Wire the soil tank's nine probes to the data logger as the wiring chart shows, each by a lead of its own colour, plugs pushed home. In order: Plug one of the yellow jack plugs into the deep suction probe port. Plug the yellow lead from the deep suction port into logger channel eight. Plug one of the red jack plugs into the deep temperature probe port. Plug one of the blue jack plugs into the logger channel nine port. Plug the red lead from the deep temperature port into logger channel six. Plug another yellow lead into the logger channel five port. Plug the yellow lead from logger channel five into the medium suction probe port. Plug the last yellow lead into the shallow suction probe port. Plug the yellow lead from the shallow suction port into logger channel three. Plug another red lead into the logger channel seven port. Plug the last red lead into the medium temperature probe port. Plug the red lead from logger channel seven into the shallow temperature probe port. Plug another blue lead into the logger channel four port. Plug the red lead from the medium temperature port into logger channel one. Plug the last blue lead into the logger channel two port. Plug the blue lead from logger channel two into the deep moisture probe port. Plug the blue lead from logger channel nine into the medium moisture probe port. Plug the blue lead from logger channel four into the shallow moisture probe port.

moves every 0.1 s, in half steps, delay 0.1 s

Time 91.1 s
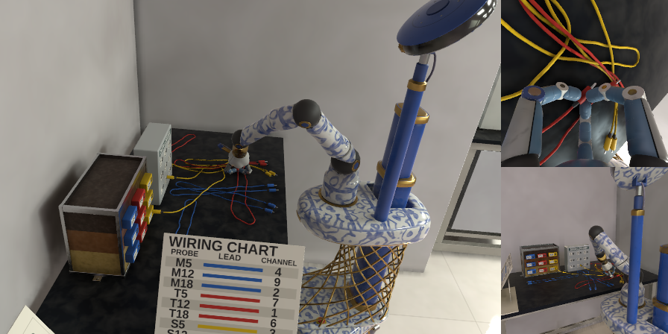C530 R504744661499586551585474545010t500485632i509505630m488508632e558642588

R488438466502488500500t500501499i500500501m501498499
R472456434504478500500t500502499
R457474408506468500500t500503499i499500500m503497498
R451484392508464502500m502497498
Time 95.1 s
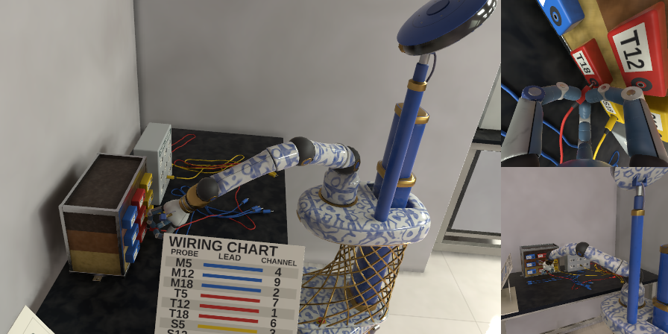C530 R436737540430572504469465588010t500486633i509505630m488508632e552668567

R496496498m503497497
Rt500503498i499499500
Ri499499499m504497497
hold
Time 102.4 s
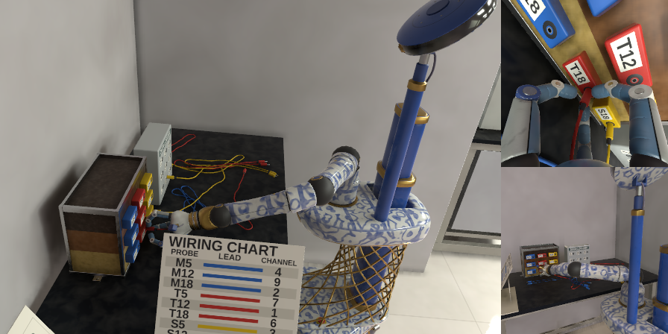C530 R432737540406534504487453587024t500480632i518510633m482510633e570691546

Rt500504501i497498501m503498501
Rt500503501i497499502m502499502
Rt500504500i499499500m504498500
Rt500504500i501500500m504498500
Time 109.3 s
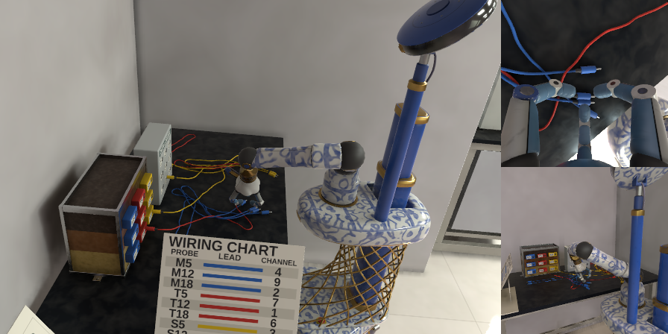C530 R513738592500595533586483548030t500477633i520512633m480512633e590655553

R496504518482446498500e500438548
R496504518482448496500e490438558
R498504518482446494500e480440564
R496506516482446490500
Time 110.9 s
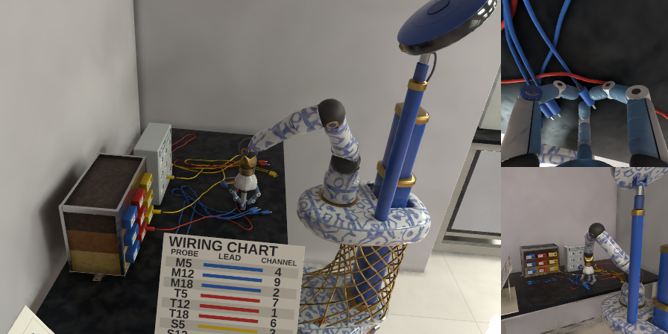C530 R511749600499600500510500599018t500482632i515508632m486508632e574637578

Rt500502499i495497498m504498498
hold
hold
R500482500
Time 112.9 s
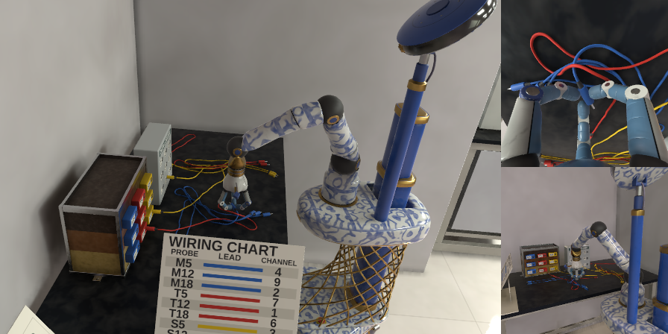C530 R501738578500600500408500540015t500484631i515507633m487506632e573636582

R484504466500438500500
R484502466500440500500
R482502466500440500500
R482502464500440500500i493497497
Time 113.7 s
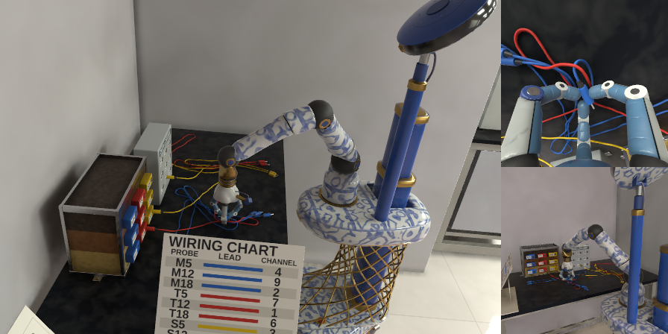C530 R494740563500600500412500452015t500485632i515507633m487506632e565641581

R462516466500458500500
R448522472500476502500
R442528478
R452532484
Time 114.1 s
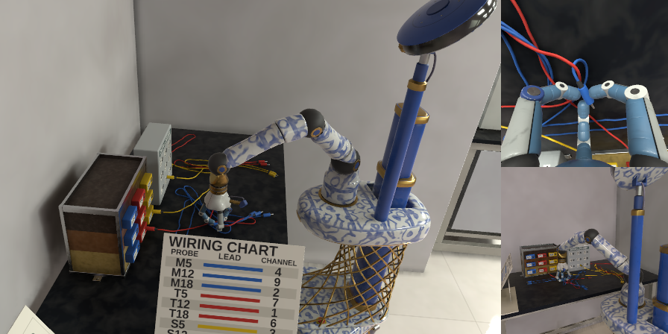C530 R485743556500600500431500427015t500485632i515507633m487506632e558649578

R468532488500500500500i495498497m504499498
R484520494t500501500i498499499m501500499
Rt500499500i500501500m499500500
Rt500498501i501501500m499501500
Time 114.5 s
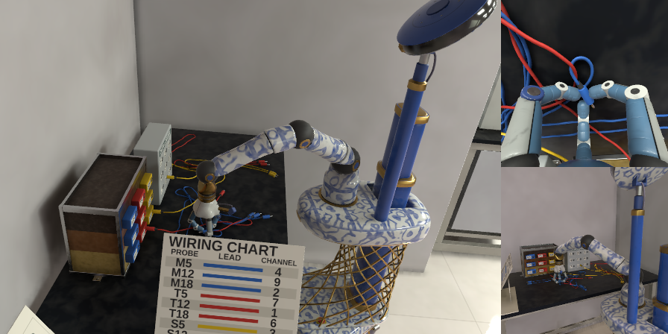C530 R478749554501600500432501427014t500485631i515507633m487505632e551657577

Rt500497501i502501500m498502500
Rt500496501i502501500m498502500
Rt500492501i505503500m495504500
Rt500491502i505503500m495504500
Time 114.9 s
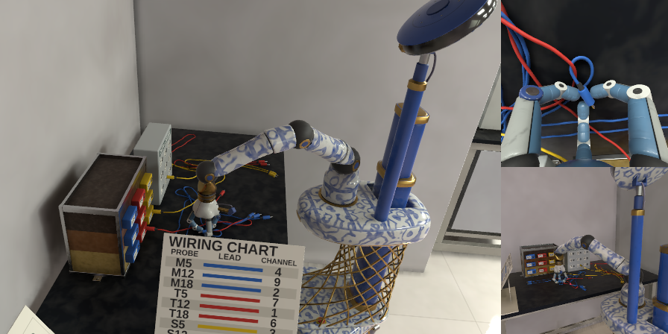C530 R478749554500600500432500427020t500483631i517509633m484507632e551657577

Rt500491503i505503500
Rt500493503i503503500
R502498502t500499503i498500500m502500501
R502480502500502500500t500503501i496498498m503499499
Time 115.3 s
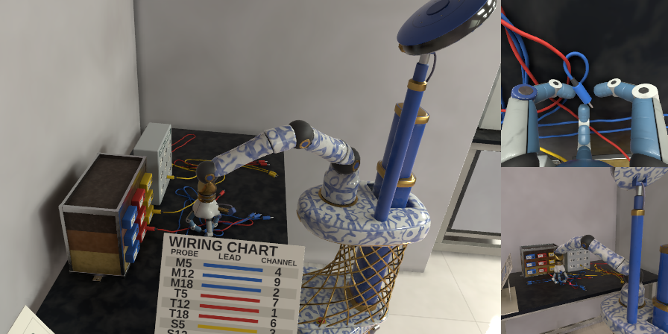C530 R478749554500600500432500427032t500476631i522512633m480511632e551657577

R502462504498508500500t500502501i498499500m502500500
R502464506492522500500i499499499m501499499
R504478510486536498500t500502498i497498498m504498498
R504490514484544498500t500500499i499500500m501500500
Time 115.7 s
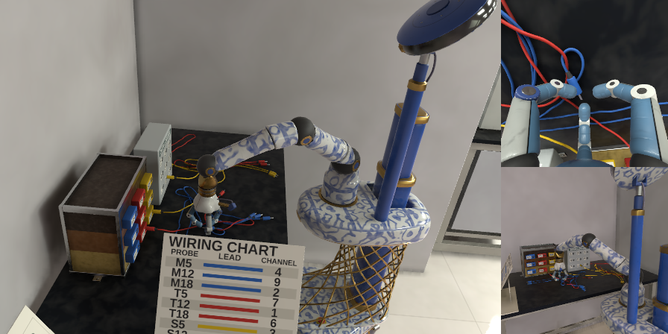C530 R478743554500600496424498435026t500479632i519511632m482510632e553653579

R504492514482550498500t500502499i497498499m503499499
R506492514480552500500t500500501i500500501m498501501
R506492514480552502500i499499500m501499500
R506492514482550504500i501501501m498501501
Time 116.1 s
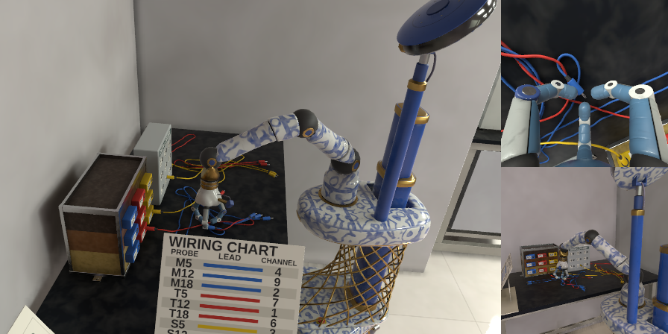C530 R479741556498599485407492463022t500480631i517510631m485509631e555648583

R506494514482550506500
R506492512482552508500m498501501e534468506
R506492512484552510500
R508494512486552510500
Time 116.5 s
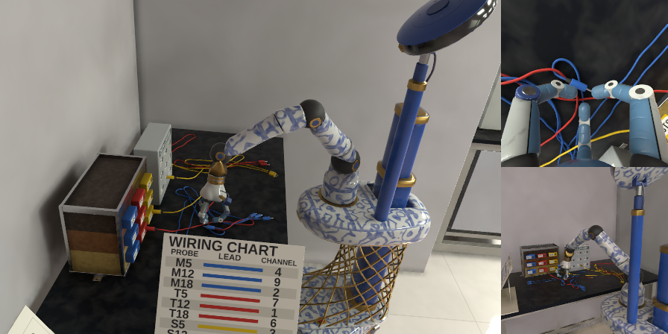C530 R480739559484595475401485507024t500480632i518510632m483510632e563640586

R508494512486552512500
R506492510486552514500
R506492508488550514500
R506494508492544514500
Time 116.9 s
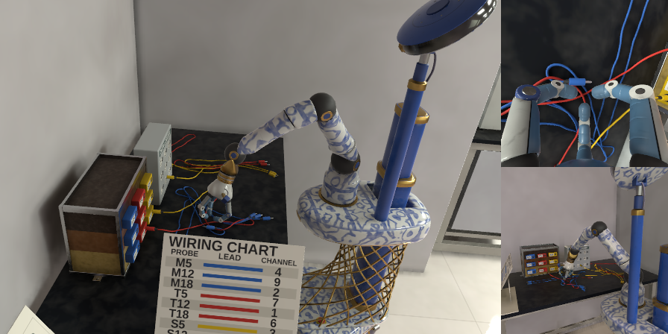C530 R480738562465591476414479546025t500480632i518510632m482510632e571634586

R506496508494540512500
R504496506496532510500
R502496504498522508500
R500498502500512504500
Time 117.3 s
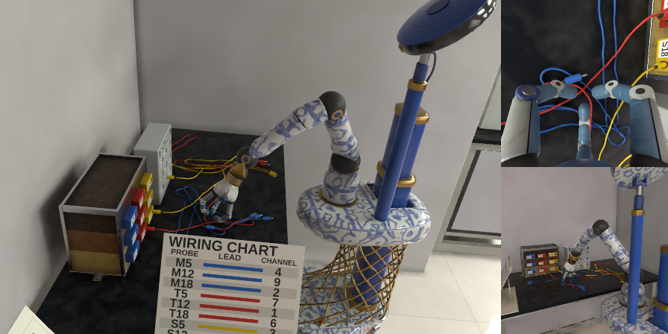C530 R481737564452586483431475568025t500480632i518510632m482510632e577633583

R500500500
R500500500500500500500
hold
hold
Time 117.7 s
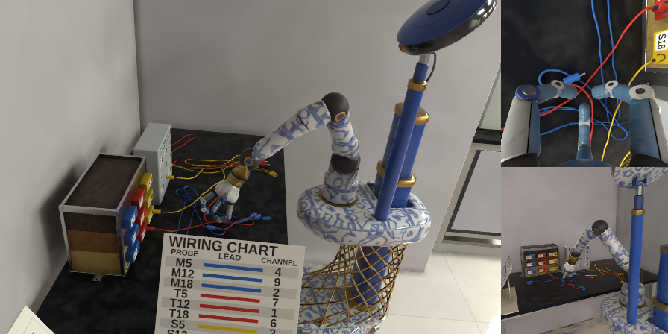C530 R481737564451586485434474570025t500480632i518510632m482510632e577633583

R500506492500510500500
R500510486500520500500
R502512480500524500500
R502514480500526500500
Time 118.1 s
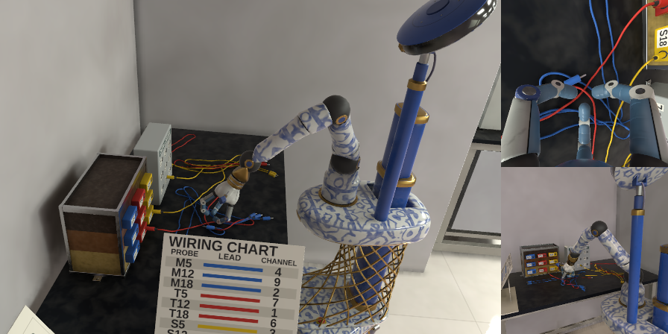C530 R481738562450586489440475576025t500480632i518510632m482510632e580637575

R500520480500526502500
R500524482502522502500
R500526490
R500524496500504500500t500503500i498499500m502499500
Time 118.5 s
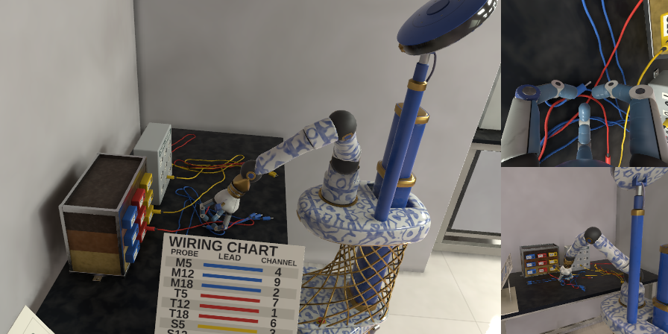C530 R481743559449586498454474585025t500480632i518510632m482510632e583644565

R500518502t500505500i496498500m504498500
hold
R500502500t500504500i496498500m504498500
R500502500t500503500i496498500m504498500
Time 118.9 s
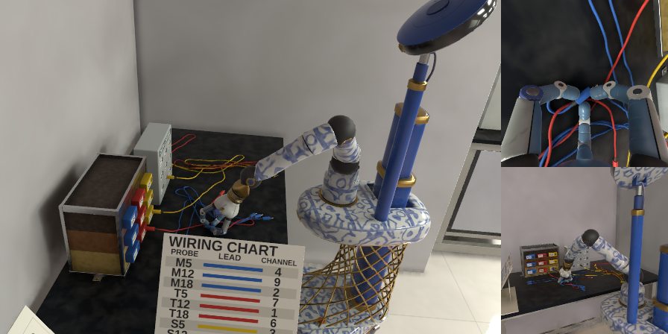C530 R481746559449586499455474585018t500484632i515509632m485509633e582645564

R500502500t500500499i499499499m502499499
Rt500503498i496497497m505497496
Rm505496496
hold
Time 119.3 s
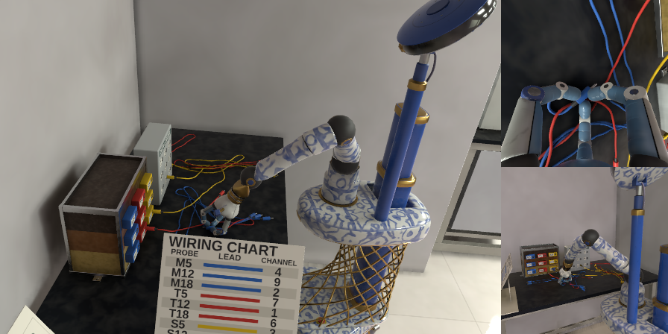C530 R481746559449586499455474585013t500485632i512507631m488508632e581645564

Ri498499500m504496498
hold
hold
hold
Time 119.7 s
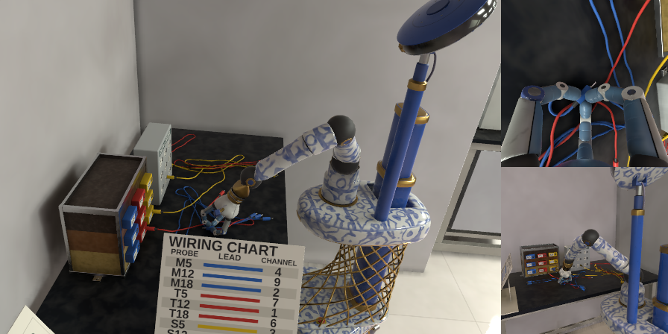C530 R481746559449586498455474585010t500485632i509505630m489508632e581645564

hold
R498482504
R498464508
R500458510
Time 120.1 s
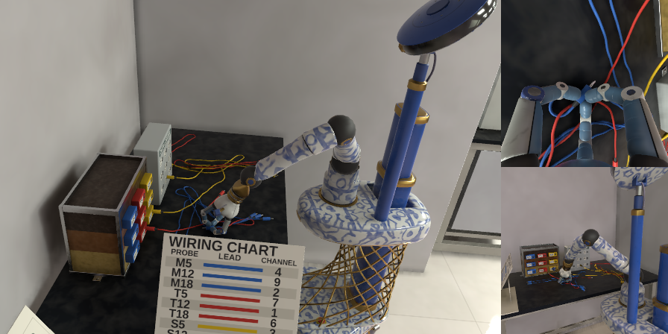C530 R481745559449586499455474585010t500485632i509505630m489508632e582645565

R500464510
R498478506
hold
hold
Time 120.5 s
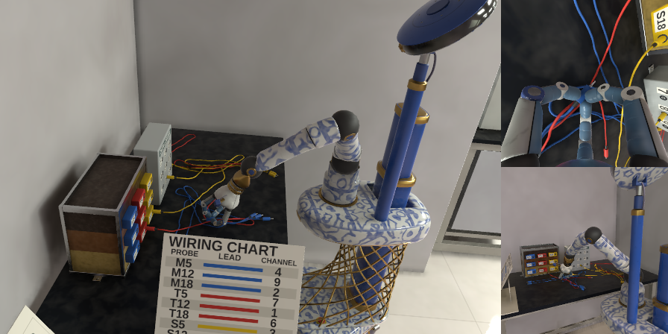C530 R481737561449586498454474585010t500485632i509505630m489508632e584642567

hold
hold
hold
R494494522500500506500
R484488546500502512500
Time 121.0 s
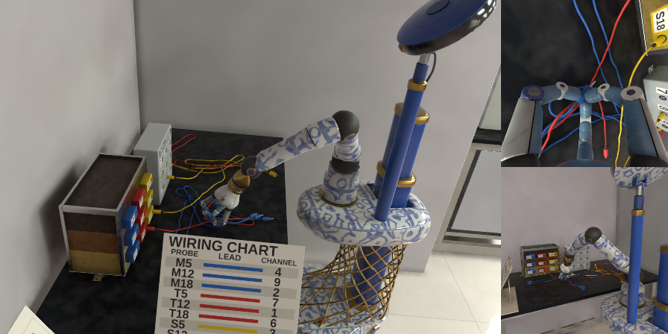C530 R481737561448585498454474585010t500485632i509505630m489508632e584642567

R474484570498502518500
R467480584498502522500
R465478598498504524500
R463476606500504526500
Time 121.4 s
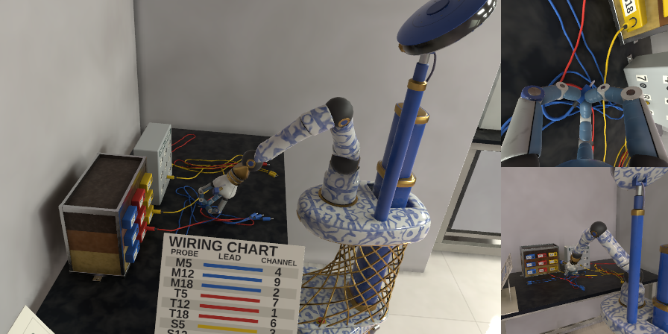C530 R475733577437577499460468586009t500485632i508505630m490508632e580635577

R461472610500504528500e455466636
R459468610500504530500e465480620
R459470608500502526500e473490594
R459474610500502518500
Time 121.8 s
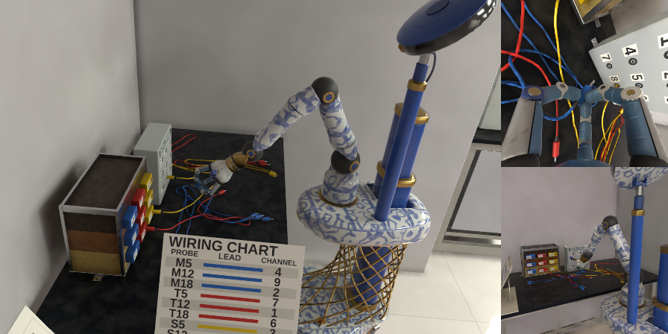C530 R466727600422563502470461587009t500485632i508505630m490508632e572628604

R457476614500504508500
R457480614500504496500
R457490610500504484500
R455504606500504476500
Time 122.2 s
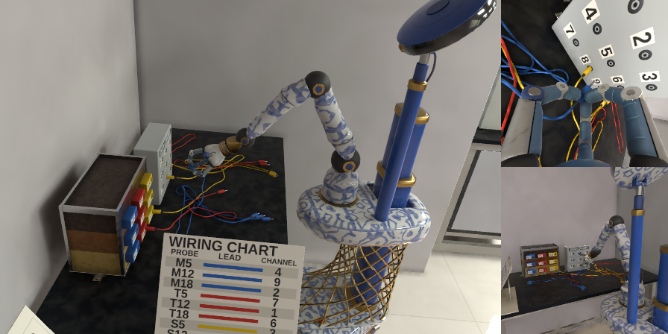C530 R457723624421561503473460588009t500485632i508505630m490508632e567628619

R455528578500504480500
R458548546500502488500
R468552516
R478544506500500498500
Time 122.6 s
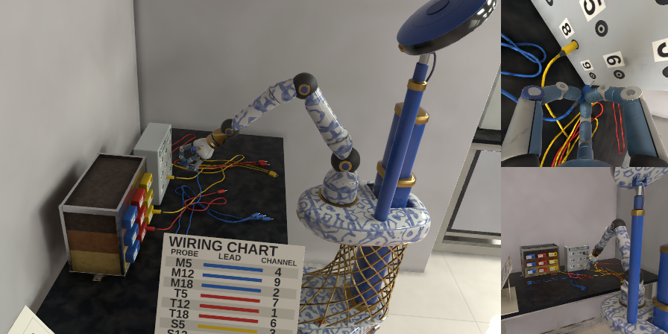C530 R447731639429570504470465589009t500485632i508505630m490508632e556636630

R488528500
hold
hold
hold
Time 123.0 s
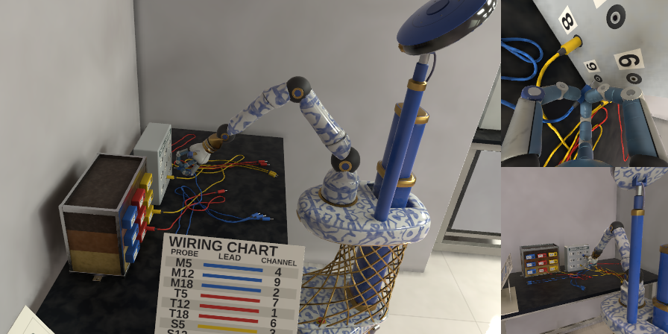C530 R446735639429571504470465589009t500485632i508505630m490508632e553638631

R490502504500504500500
R480504508500508498500
R480506508500508498500
R488508508
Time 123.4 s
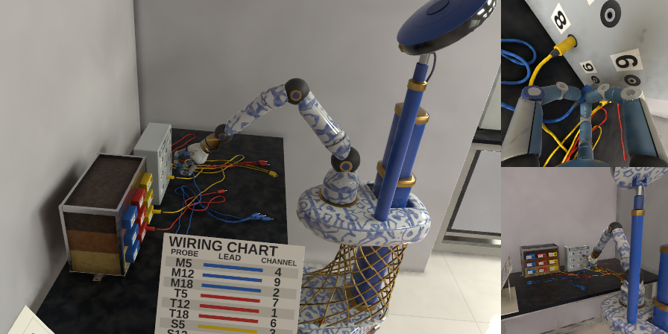C530 R443736640430571507473465590009t500485632i508505630m490508632e552639629

R492508508
R494508506
R496502500
R496494498
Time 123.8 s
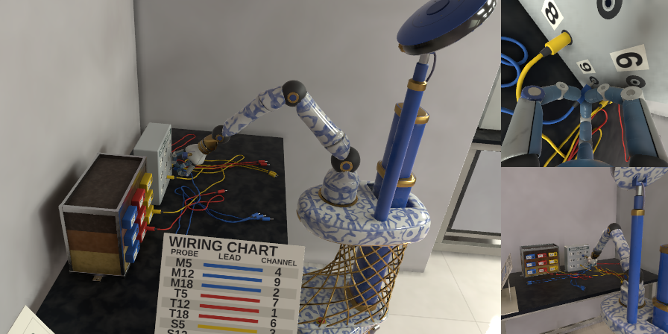C530 R441737641430571507474465590009t500485632i508505630m490508632e549641628

R496494498
R496496498
R498498498
hold
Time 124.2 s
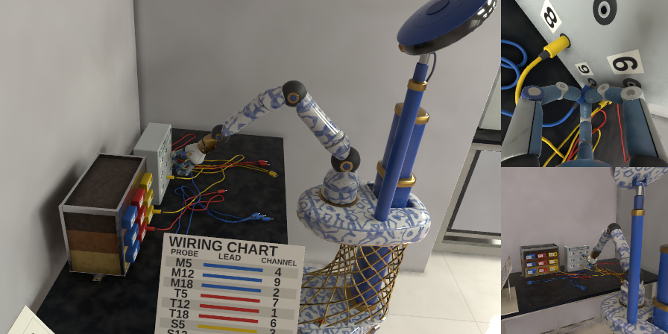C530 R441736641430571507474465590009t500485632i508505630m490508632e549641628

hold
hold
hold
R498498498500500504500t500505498i498499499m504494497
R496498498500500508500t500508495i495497496m507492493
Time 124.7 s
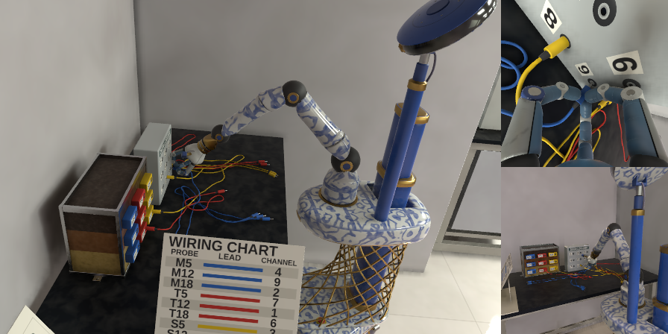C530 R441736641430571507474465590009t500485632i508505630m490508632e549641628

R496496498500500510500t500510494i492496494m510491491
R496496498500500512500
R494498498500500512500t500511493i496498498m511490490
R494498498500498510500i498499500
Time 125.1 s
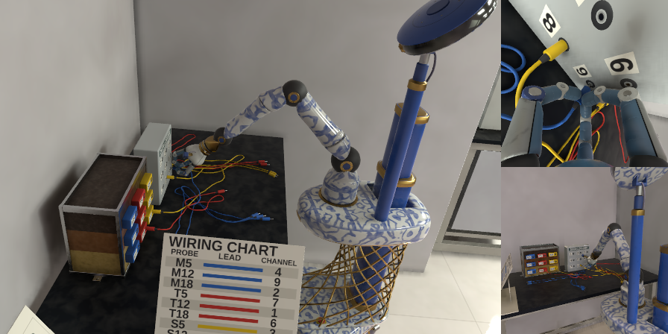C530 R440736640425566508477463590005t500486633i503502626m490508632e550641628

R494498498500498510500i499499501m511489490
R494496498500500510500
R496498498500500508500
hold
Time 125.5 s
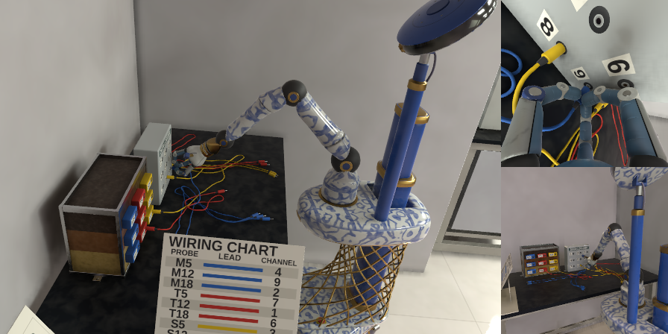C530 R440735640421560508479461590005t500486633i504502626m490509632e549641629

hold
R496498500
Rt500509494i499500501m509492492
R498498500t500503498m503497498
R500498500t500499500i501500500m499500500
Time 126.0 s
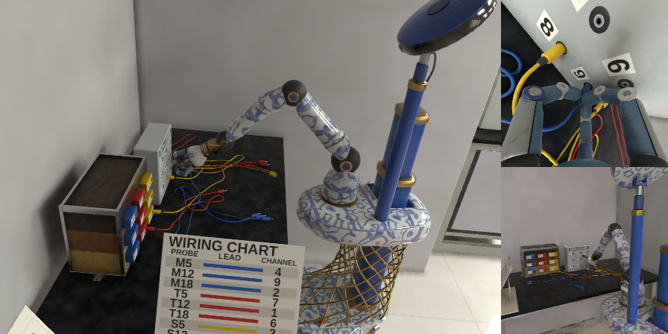C530 R440735640420560508479461590005t500486633i504502626m490509632e549641629

R500500500500500506500t500498500i501501500m499501500
R502504500502498512500t500498500i503501500m498501500
R502506502502498516500t500497500i503502500m498501500
R502506500502498518500t500497500i507504502m496501500
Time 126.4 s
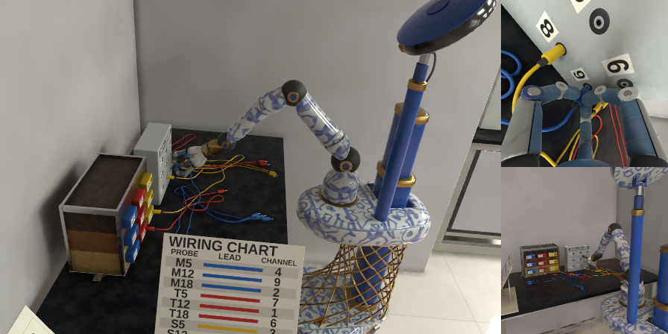C530 R440735640418556508480459589008t500484633i505503627m489509633e549641630

R502506498502496518500i507504503
R502506498500496516500i506503504
R500506500500498516500i505503504m499500500
R500506500502498516500m499499500
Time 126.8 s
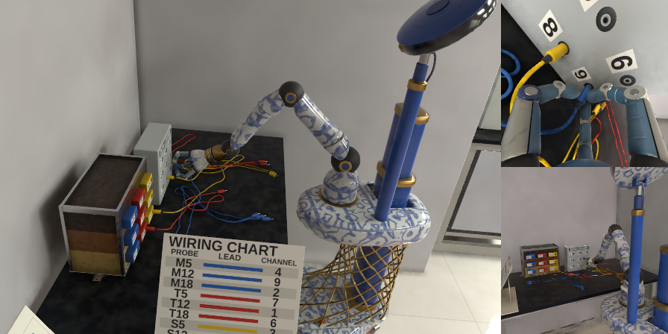C530 R440736640411546507484456588018t500481633i512507629m485510633e547644632

R502506498502498516500i503502502
R502506500500498514500t500500499
R500504500500498510500
R500502500
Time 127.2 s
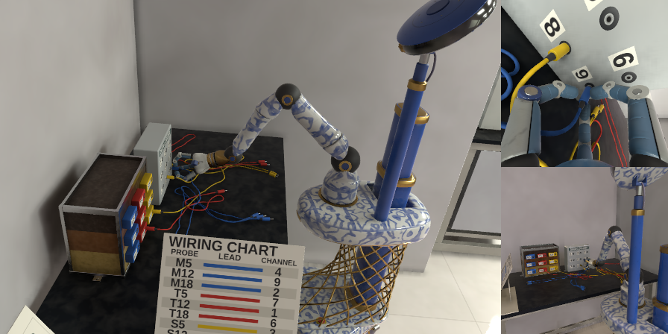C530 R440737640407536506488454588021t500481633i515509632m484509633e545647633

hold
Rt500503500i498499500m503498500
Rt500505500i496498500m504497500
Rm504497500
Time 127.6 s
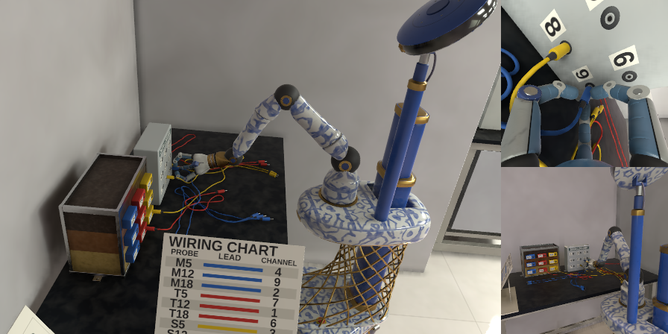C530 R440737640406534506489453588020t500482632i515509633m485509633e544647634

Rt500504501i496497500m505497500
Rt500504501i500499500m501500500
Rt500499500i499499499m502500499
Rt500506495i490494493m511494492
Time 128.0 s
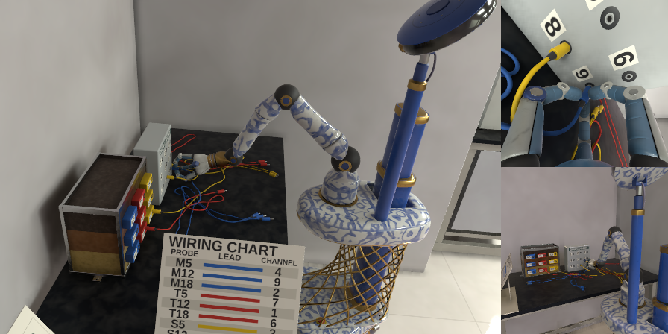C530 R440737640406534506489453588012t500487633i513507633m488507634e544647634

Rt500512491i482490486m518490485
Rt500515490i479489483m520489483
R494502500t500515489i477488481m521488481
R486502500t500515489i477487480m521488481
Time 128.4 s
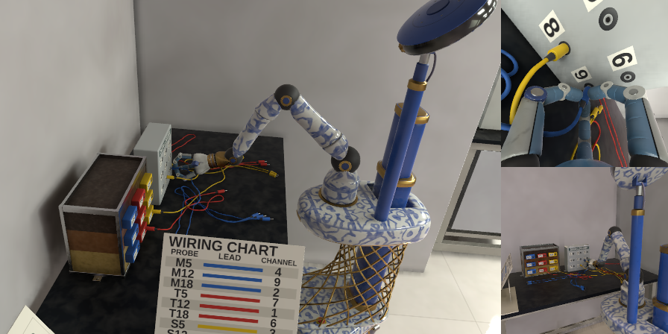C530 R440736640406533506489453588009t500489632i513507633m490506632e544647634

R480504500
R476504500
R470504500
R464504500
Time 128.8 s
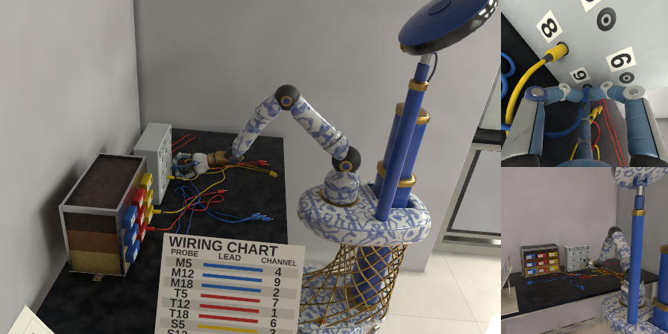C530 R439736640406533506489453588008t500489631i513506631m490505631e544648634

R460504500
R458506500i478489485
hold
Rt500515490i480489488
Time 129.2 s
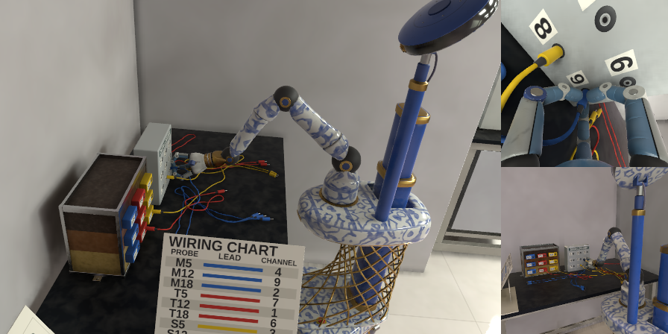C530 R436736641406533506489453588008t500488631i511506628m488504631e543649634

R482504498t500510493i486493493m517493488
R492504498t500500499i498499501m505500497
R500504498t500492501i506504504m496505501
R504504498t500491502i508505505m494506502
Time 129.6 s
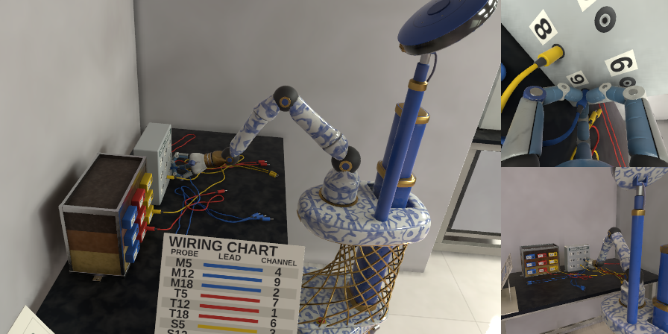C530 R437736641406533506489453588009t500487631i510505628m487504631e543649634

Rt500492502i508506504m494506502
R504500500t500497501i505503502m496503501
Ri503502501m499501500
R500500500t500501500
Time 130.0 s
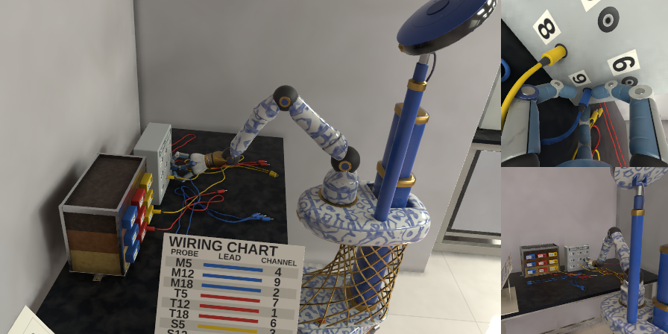C530 R437737640406533506489453588027t500478633i518511633m482511633e543648634

R502498500i499499500
R518492500
R536482498
R548464498
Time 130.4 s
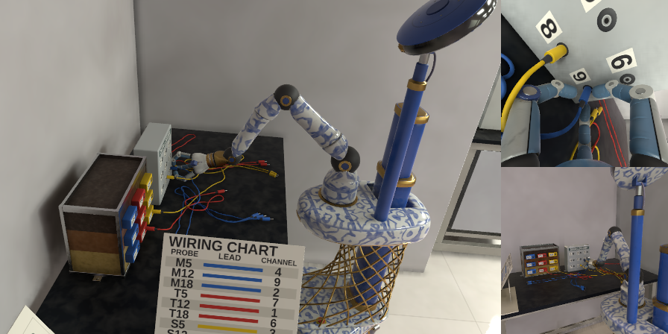C530 R440736640406534506489453588026t500479633i518510633m482511633e544647634

R552452496500502500500
R556450490500514502500
R558458480500530502500
R556476472500546504500
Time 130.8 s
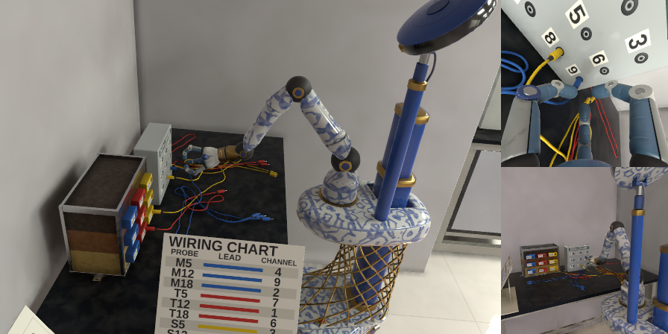C530 R451726639406533512495453588026t500479633i518510633m482511633e554638631

R552496470500556506500
R548508468500560504500
R550512468502562504500
R552512468502562504500
